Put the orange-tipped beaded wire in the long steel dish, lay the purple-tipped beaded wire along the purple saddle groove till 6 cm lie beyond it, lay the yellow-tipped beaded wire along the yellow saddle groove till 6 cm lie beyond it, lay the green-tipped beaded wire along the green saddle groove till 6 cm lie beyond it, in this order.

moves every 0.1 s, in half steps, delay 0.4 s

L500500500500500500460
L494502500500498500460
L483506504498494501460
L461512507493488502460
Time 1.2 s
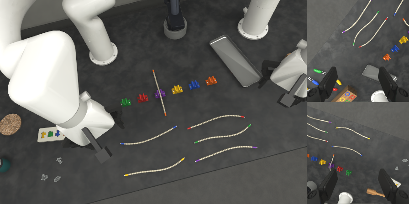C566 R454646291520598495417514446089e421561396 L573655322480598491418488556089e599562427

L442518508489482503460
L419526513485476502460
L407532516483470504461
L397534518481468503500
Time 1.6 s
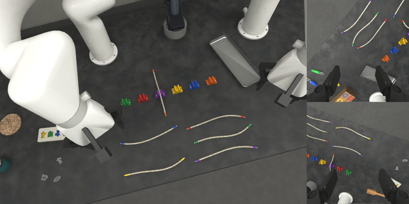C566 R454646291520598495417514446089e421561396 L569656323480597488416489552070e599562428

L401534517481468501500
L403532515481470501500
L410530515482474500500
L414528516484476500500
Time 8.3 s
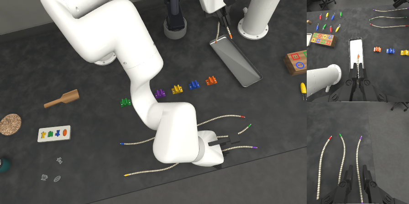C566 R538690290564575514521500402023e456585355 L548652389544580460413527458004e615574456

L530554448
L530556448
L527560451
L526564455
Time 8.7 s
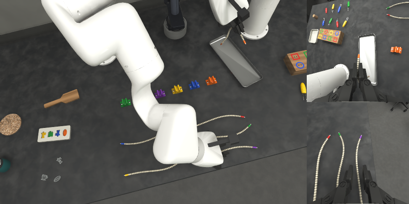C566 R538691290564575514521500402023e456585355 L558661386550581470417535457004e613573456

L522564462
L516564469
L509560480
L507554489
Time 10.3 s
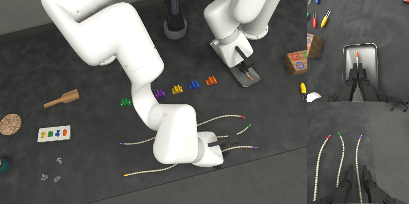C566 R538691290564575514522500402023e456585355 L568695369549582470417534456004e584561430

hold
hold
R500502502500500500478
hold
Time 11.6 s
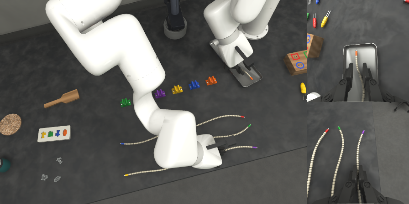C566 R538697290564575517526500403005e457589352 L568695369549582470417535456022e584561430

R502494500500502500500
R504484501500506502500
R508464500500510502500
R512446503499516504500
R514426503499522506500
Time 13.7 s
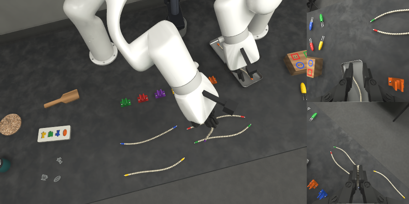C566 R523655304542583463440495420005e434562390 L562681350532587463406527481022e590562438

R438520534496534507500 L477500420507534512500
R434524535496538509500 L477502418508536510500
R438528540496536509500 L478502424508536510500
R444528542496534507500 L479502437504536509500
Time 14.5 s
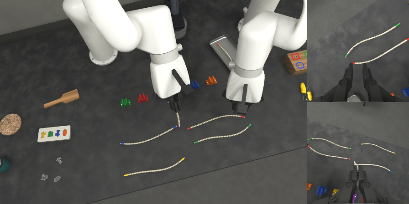C566 R498663320513582445410486458005e419561403 L553681318501593464406513530022e584562412

R482522566e471506517 L495506488494532507500
R481520567 L499508489494532507500
R481520567 L495506488494534509500e512504478
R483526570 L495506488496534509500
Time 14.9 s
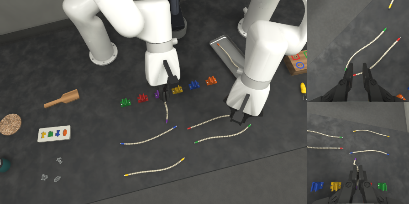C566 R492669331504582442406483470005e416562408 L551681313488593464414509551022e582563409

R484532566 L495506486498536510500
R486538558 L492504484498536510500
R489544543500502500500 L498506485498536510500
R491550527 L496504484498536510500
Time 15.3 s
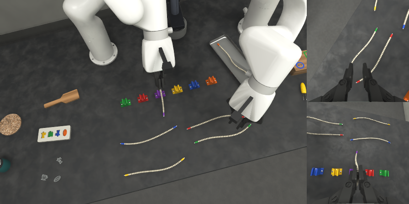C566 R488673345503582442406483471005e409563412 L551683310474590465428506570022e583564405

R497550514 L499508485500534510500
R499546504 L497512489502532509500
R502540499 L499518489502528507500
R501532494 L500526492500520506500
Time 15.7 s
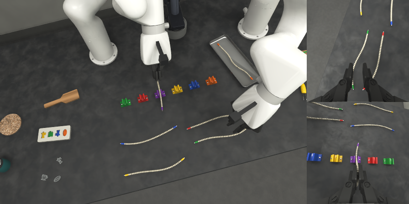C566 R485684357502581442406482472005e412563412 L549684307458587474452503588022e587566398

R501524494 L500526494501512504500
R501516496 L499524498
R502506499 L500512498
hold
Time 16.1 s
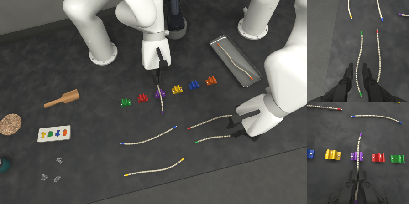C566 R485692357502582442406483472005e424561406 L549688304449584484471500596022e591569391

L500500500
hold
hold
hold
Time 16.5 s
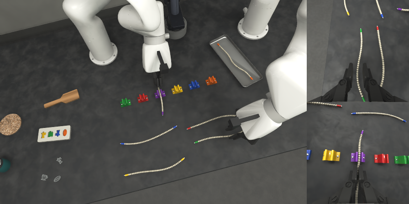C566 R485694356502582442406483472005e427561403 L549691304448584486473500596022e592571387

R500500500500500500517
hold
hold
hold
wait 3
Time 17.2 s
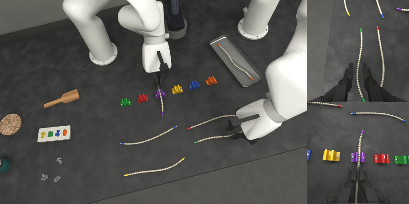C566 R485694356502582442406483472015e427561403 L549691304448584486473500596022e592571387

hold
R500490500
R500474498
R500454492502496500500
R498440483502492499500
R497438462503486497500
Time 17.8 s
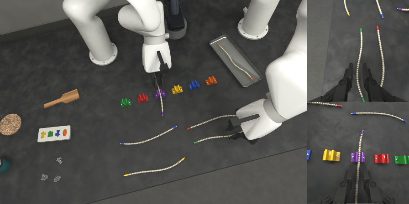C566 R485694356502582442406483472022e427561403 L549691304448584486473500596022e592571387

R496444443505478497500
R494454424505470497500e469508507
R494464410505466495500
R493470405507464496500
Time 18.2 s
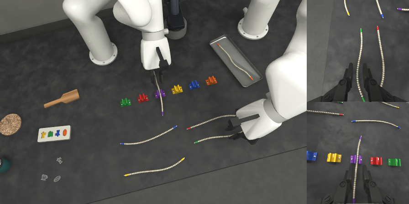C566 R485685355504582443406483469022e415562412 L549691304448584486473500596022e592571387

R493470405507462496500
R490472407505462495500
R491480413505464495500
R492490416503466495500e456512413
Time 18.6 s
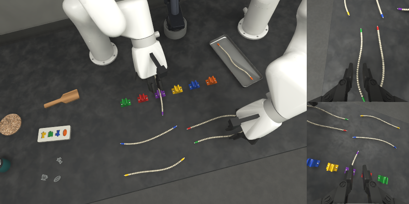C566 R484676339517584448414487450022e408564414 L549691304448584486473500596022e592571388

R492502418501464494500e449522405
R491516419500462492500
R490526423500462492500
R492534426500462492500
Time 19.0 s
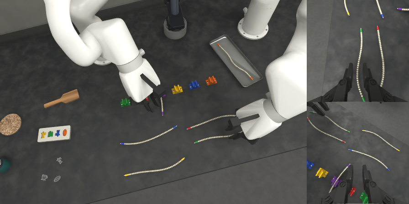C566 R482669318535585461433493426022e403564396 L549691304448584485473500596022e592571388

R493534428500462492500
R491536428500462492500
R491534428500464492500
R493534430502466492500
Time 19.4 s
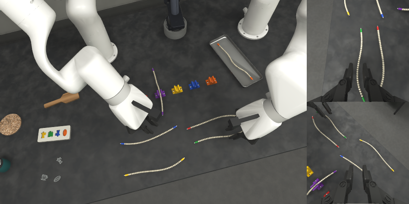C566 R480672302547583471453496412022e393570380 L549691304448584485473500596022e592571388

R494534433502468492500
R493538447501474494500
R497540464501480496500
R499532479
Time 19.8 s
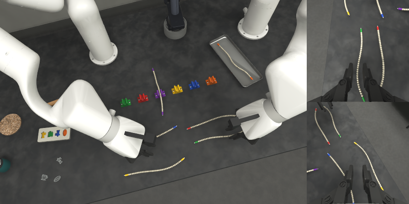C566 R479680285559580488483498402022e375597358 L549691304448584485473500596022e592571388

R498524491500498500500
R500512498
hold
hold
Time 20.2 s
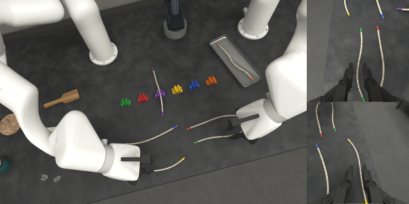C566 R477688275564577500500500400022e374610351 L549691304448584486473500596022e592571388

R499510498
R499522498
R498532500
R500528498
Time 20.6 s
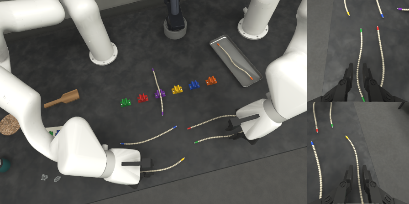C566 R477691274564577501501500400022e374612349 L549691304448584486473500596022e592571387

R500518498
R500506500
R500504500500502500478
hold
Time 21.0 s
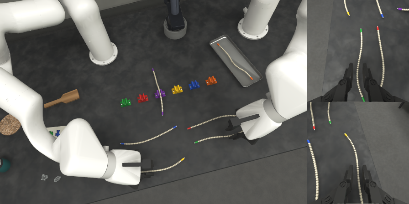C566 R477696274564577501501500400022e375614348 L549691304448584486473500596022e592571387

R500504502500500500500
hold
hold
hold
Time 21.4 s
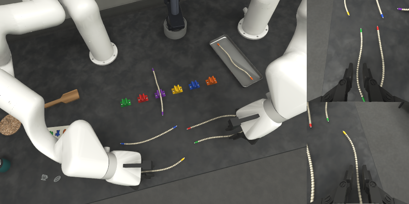C566 R477697273564577500500500400022e375615348 L549691304448584486473500596022e592571387

R500502500
hold
hold
hold
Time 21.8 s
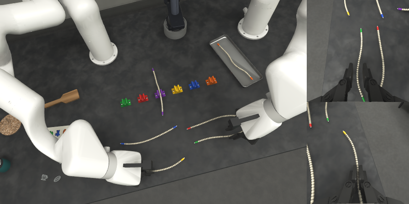C566 R477697274564577500500500400005e375615348 L549691304448584486473500596022e592571387

R504494501500502500500
R508484500500506500500
R516466500500508500500
R523448499500512500500
R531428499500518500500
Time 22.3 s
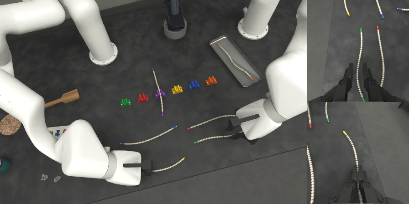C566 R477697274564577500500500400005e375615348 L549691304448584486473500596022e592571387

R537416499500522500500
R543406500500524502500
R546402505500528500500
R546410515498530500500
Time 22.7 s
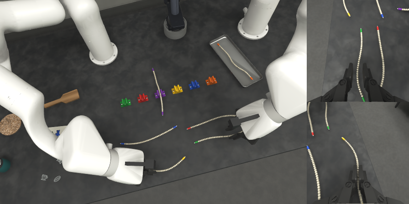C566 R480691274564577496494500400005e376610349 L549691304448584486473500596022e592571387

R541426527500530500500
R539440543500532500500
R535454556500536502500
R534472570500536500500
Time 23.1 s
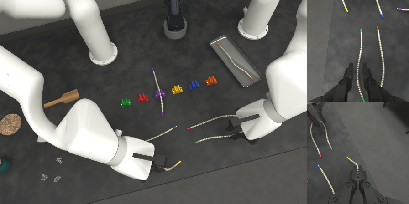C566 R489671274562577485476500403005e383595353 L549691304448584486473500596022e592571387

R532480578498538500500
R525492574500536500500
R526500570500532500500
R519506563501534502500
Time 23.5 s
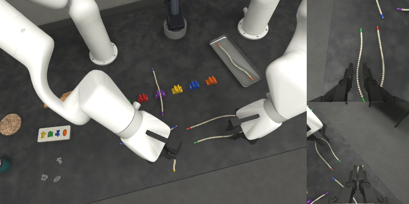C566 R497658282555578470453500412005e395576365 L549691304448584486473500596022e592571387

R522514561503532503500
R519518556503532503500
R516518553503534503500
R518522554501536502500
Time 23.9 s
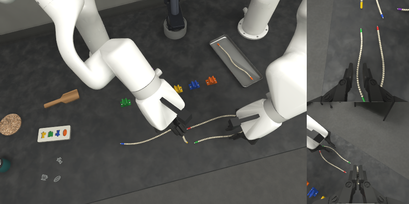C566 R504655300545577455429500430005e418562389 L549691304448584486473500596022e592571387

R514524553501536502500
R507526555501534502500
R500528560501528502500
R495530569501520502500
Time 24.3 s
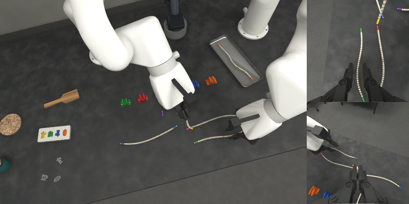C566 R508659311533579449415501447005e422561394 L549691304448584486473500596022e592571387

R488528573500514500500
R483524578500508500500
R478520579
R480518582
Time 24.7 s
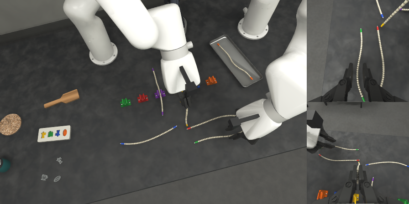C566 R509667325518581444405500470005e423561397 L549691304448584486473500596022e592571387

R481522578
R482528574
R484534566
R487540552
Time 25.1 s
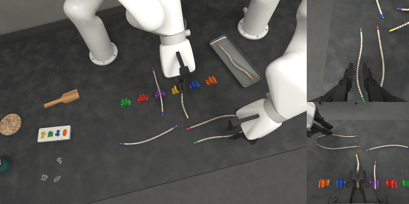C566 R505672342515580443403500475005e417561401 L549691304448584486473500596022e592571387

R491548537
R494552523502500500500
R498550510
R500542500
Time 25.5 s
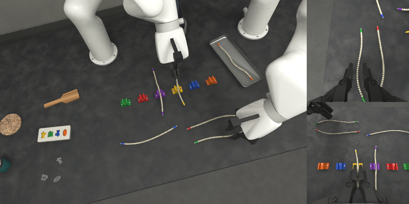C566 R502677356515581443403500475005e415561403 L549691304448584486473500596022e592571387

R501538496
R504526493
R501518494
R499510496
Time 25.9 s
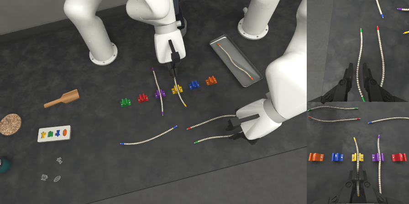C566 R501687361514581443403500475005e425561400 L549691304448584486473500596022e592571387

R500504498
hold
R500500500
hold
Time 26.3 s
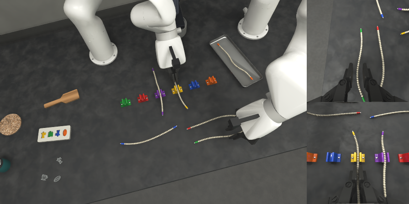C566 R501694360514581443403500475005e433561397 L549691304448584486473500596022e592571388

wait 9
R500500500500500500517 L500512500
L500524500
L500532500
L501528496498498500500
L502518500
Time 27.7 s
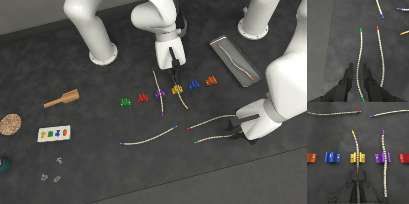C566 R501694360515581443403500475005e434562397 L549691304448584486473500596022e592571387

L500506500
hold
L500502500500500500478
hold
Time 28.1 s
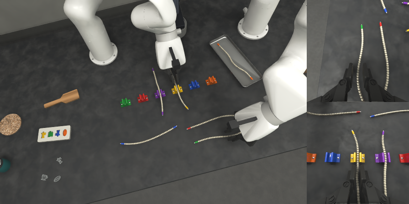C566 R501694360515581443403500475020e434562397 L549697304448584485472500596022e594574383

hold
hold
hold
hold
hold
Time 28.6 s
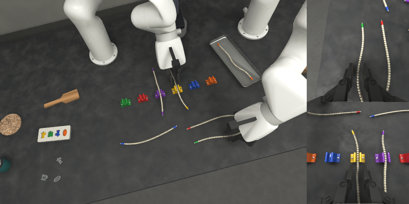C566 R501694360515581443403500475022e434562397 L549698304448584485472500596019e594574383

hold
hold
hold
R500488500 L496494499500498500500
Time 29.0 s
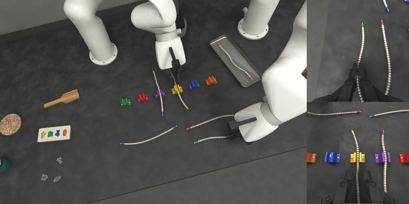C566 R501694360515581443403500475022e434562397 L549698304448584485472500596005e594574383

R500474500 L492484498500496500500
R497456495 L485464494500490500500
R488442489500502500500 L479450493500484500500
R478438472e408504522 L469432490500480500500
